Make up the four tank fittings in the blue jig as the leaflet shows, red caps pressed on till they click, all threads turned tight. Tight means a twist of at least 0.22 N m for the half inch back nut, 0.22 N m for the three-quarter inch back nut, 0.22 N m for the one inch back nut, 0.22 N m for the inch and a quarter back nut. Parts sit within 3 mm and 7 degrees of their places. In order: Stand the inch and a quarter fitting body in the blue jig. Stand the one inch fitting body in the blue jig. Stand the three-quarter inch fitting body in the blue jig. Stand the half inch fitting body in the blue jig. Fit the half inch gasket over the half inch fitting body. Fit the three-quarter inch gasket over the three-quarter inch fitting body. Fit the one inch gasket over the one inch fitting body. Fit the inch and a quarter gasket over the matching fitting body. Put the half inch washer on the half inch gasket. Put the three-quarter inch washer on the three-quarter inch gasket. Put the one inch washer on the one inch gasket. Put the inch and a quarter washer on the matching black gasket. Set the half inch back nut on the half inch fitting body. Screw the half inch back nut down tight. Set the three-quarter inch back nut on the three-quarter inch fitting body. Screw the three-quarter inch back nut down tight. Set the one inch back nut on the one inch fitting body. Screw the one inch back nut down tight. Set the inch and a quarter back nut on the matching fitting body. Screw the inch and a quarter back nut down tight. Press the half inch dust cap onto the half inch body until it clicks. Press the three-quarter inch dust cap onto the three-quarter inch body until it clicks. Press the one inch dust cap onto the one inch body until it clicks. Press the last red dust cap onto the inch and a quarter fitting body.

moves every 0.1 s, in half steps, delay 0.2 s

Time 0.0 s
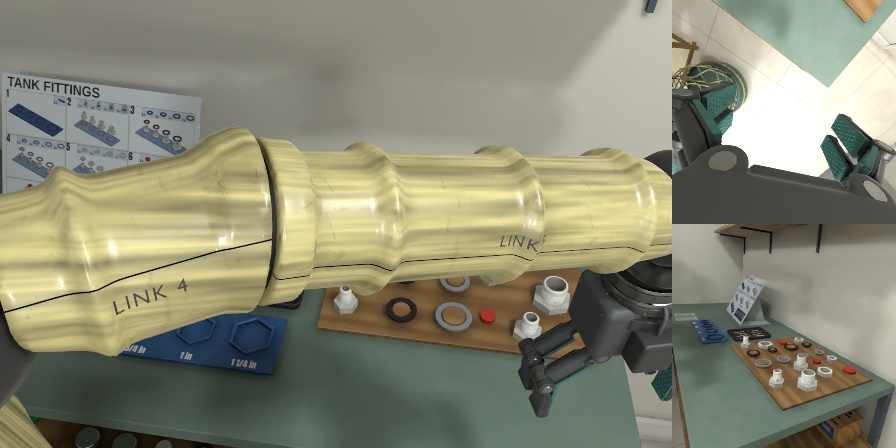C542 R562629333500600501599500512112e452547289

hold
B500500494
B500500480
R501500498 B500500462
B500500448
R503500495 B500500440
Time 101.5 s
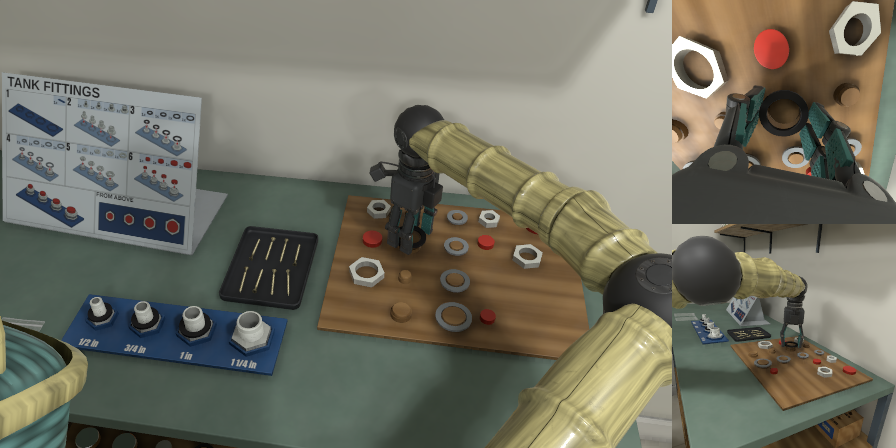C542 R536701466500600500565500576058e588631359

hold
hold
hold
hold
R498504501500500500518
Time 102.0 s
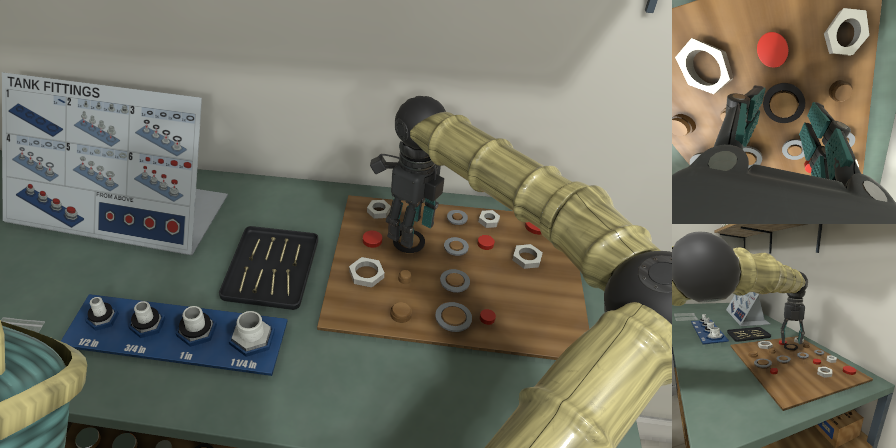C542 R536698466500600500565500576058e588629358

R498510501
R498512501
R498510501
R498506501
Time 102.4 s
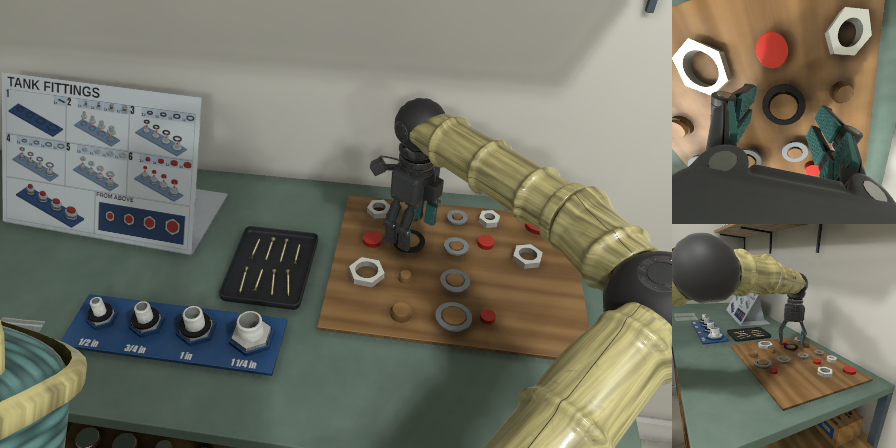C542 R536700466500600500565500576076e588629358

hold
hold
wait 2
R499510498
R499522498
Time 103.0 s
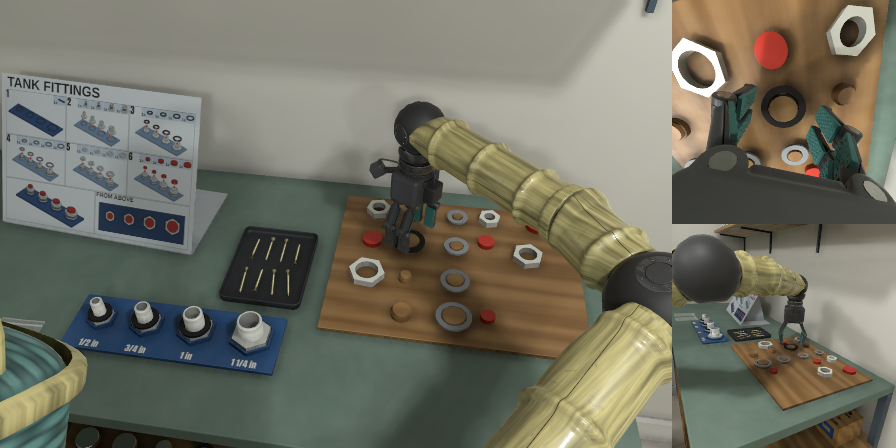C542 R536701466500600500565500576076e588630359

R497528499
R498526501
R498514501
hold
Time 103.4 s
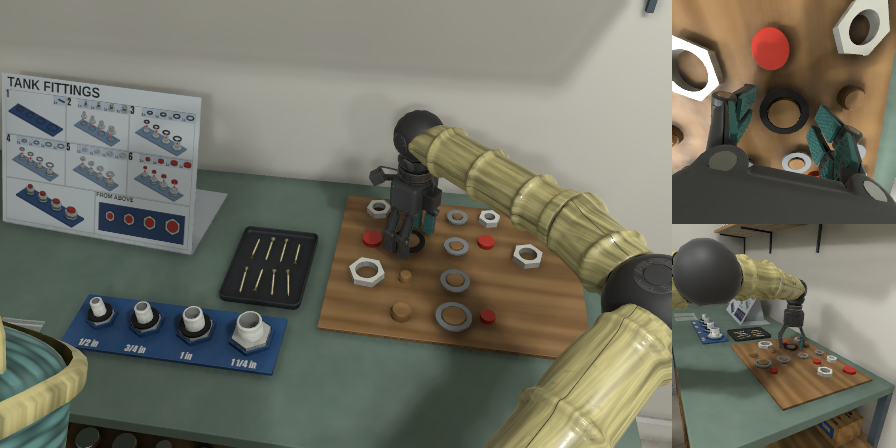C542 R536706466500600500565500576076e588631359

hold
R499500498500500500483
Re503510501
hold
hold
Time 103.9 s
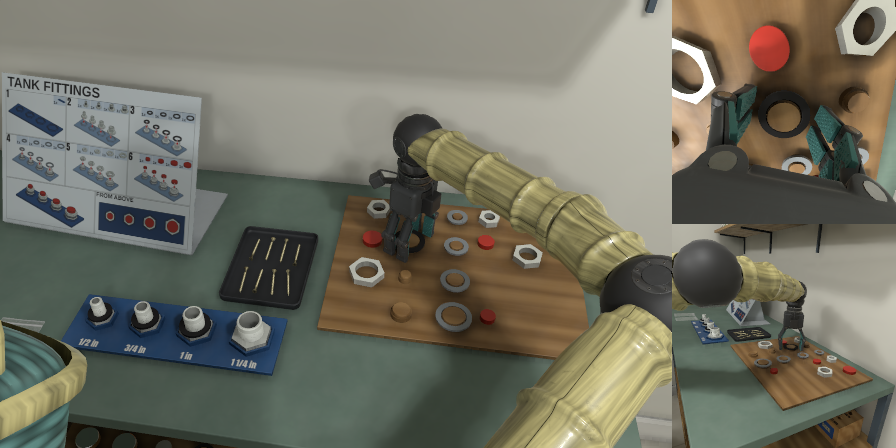C542 R536707466500600500565500576076e588632359

hold
hold
hold
hold
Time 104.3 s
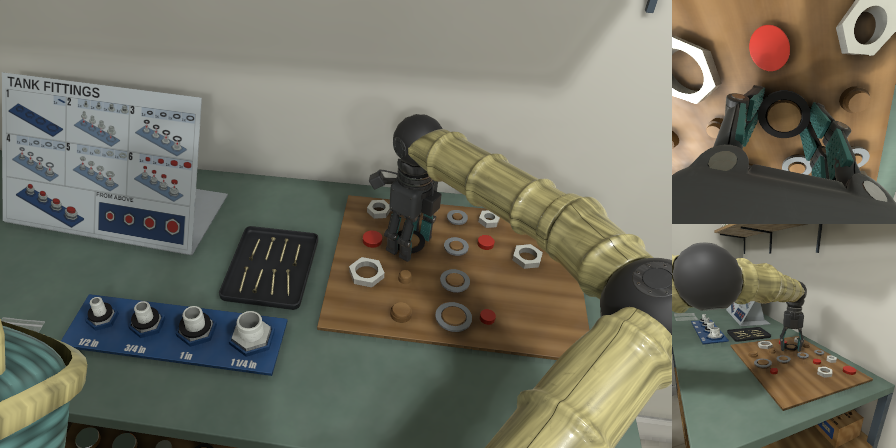C542 R536707466500600500565500576059e588633359

R498478501
R498458501
R497454499
R499468498
R500484500
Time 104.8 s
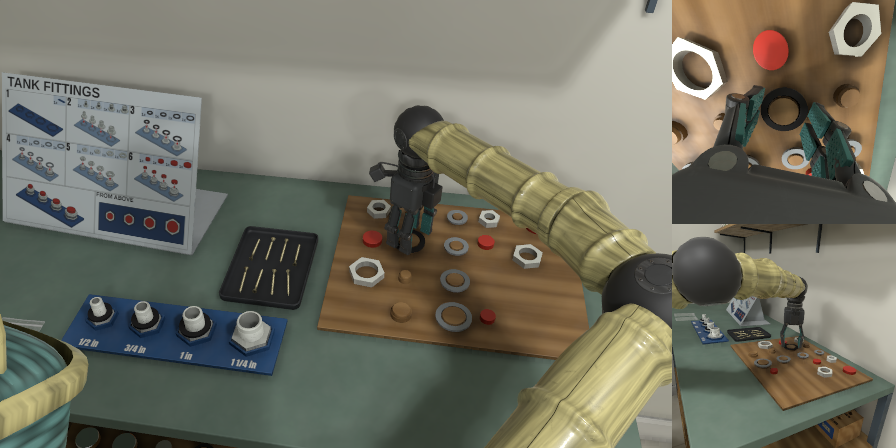C542 R536702466500600500565500576059e588631359

hold
hold
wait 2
R500504500500500500517
R498508501
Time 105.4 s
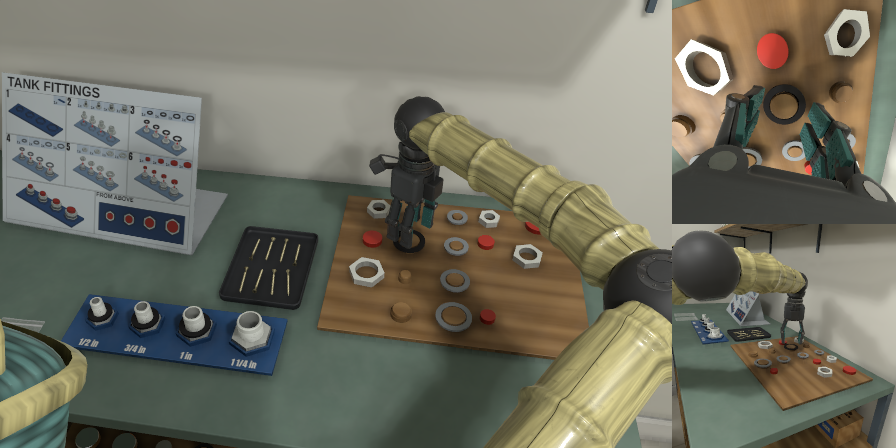C542 R536698466500600500565500576059e587629358

R498510501
R498510501
hold
hold
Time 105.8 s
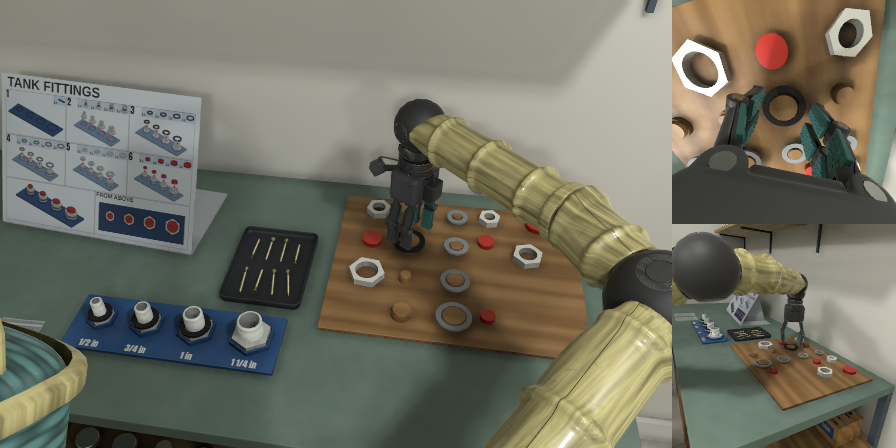C542 R536700466500600500565500576059e587629359

hold
hold
hold
R499512498e503510501
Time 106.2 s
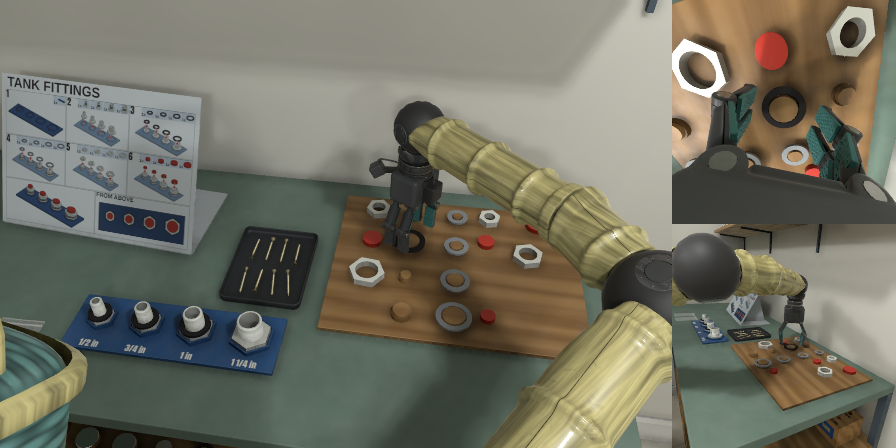C542 R536701466500600500565500576076e587629359

R499524498e503516503
R500530500e501514504
R500524500e501508502
R497514499e501508502
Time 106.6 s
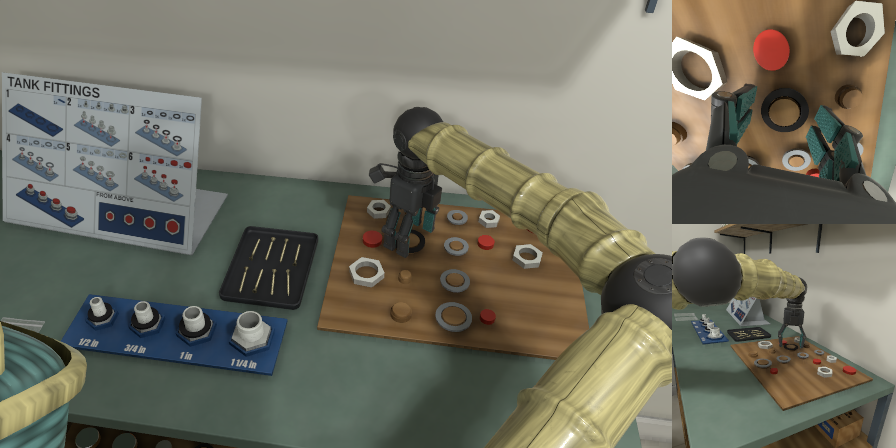C542 R536704466500600500565500576076e588631359

hold
hold
R500498500500500500482
hold
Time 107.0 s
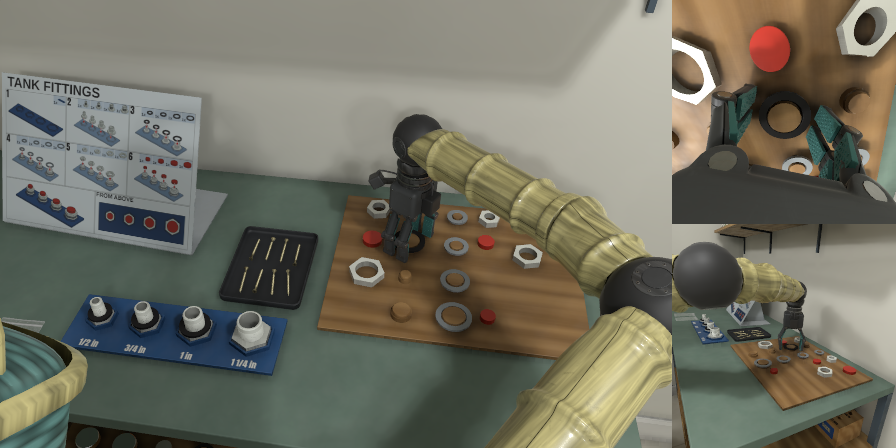C542 R536707466500600500565500576076e588633359

hold
hold
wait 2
R500478500
R500458500
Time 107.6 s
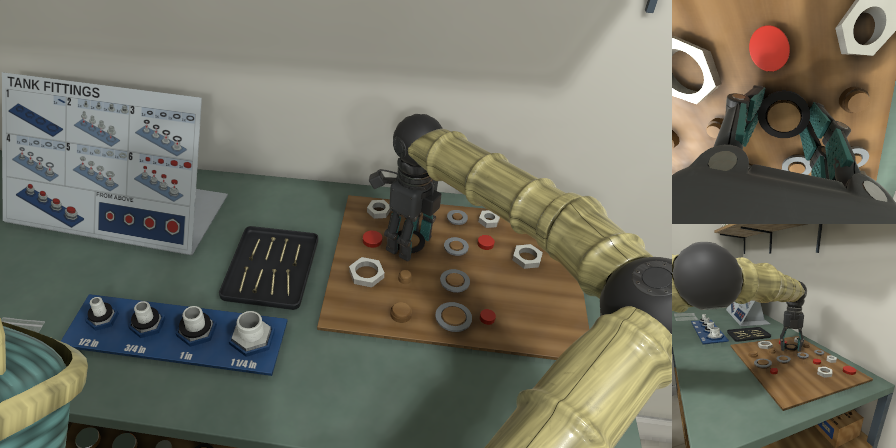C542 R536707466500600500565500576059e588633359

R497456499
R497468499
R500484500
hold
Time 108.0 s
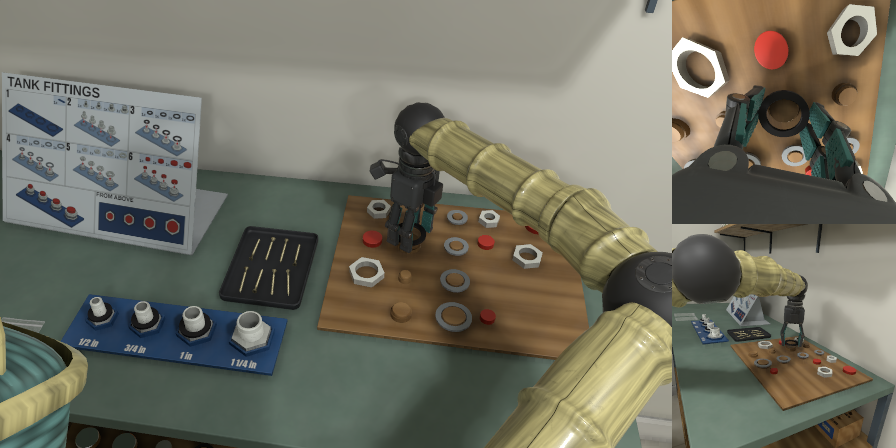C542 R536700466500600500565500576059e588629359

hold
hold
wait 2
R492496494499502498500e502504499
R485490488499506498500
